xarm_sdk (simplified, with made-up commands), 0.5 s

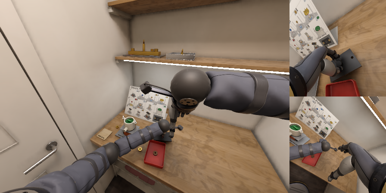R 440 35 382, 0 0 -100, 100 0 0, 96, tips 15 -12 123, 21 106 124, 4 106 125, -13 107 122, -28 104 102. L 657 101 48, 0 0 -100, -96 -28 0, 18, tips 15 -30 125, 24 -63 126, 6 -63 125, -10 -40 59, -21 -40 53. Base. Camera 135 34 653, 81 33 -48, 38 -93 0
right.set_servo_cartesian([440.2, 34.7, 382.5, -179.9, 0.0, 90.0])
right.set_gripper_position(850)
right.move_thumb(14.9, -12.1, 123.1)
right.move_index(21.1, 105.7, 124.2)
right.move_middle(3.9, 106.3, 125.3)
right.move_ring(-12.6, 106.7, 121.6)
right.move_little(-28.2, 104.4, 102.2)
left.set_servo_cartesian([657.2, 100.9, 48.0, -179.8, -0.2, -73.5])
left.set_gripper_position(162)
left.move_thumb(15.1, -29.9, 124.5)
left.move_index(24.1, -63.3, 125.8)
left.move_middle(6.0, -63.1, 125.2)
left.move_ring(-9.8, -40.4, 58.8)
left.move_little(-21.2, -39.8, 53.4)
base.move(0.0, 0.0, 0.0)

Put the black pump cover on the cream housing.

right.set_servo_cartesian([439.8, 34.8, 382.5, -180.0, 0.0, 90.0])
right.move_thumb(14.9, -12.0, 123.1)
left.set_servo_cartesian([648.6, 140.6, 158.8, -179.9, 0.1, -76.6])
left.set_gripper_position(30)
left.move_thumb(17.1, -51.0, 117.5)
left.move_index(22.0, -51.3, 121.8)
left.move_middle(6.0, -54.1, 121.2)
left.move_ring(-10.7, -42.3, 55.8)
left.move_little(-21.6, -41.8, 50.7)
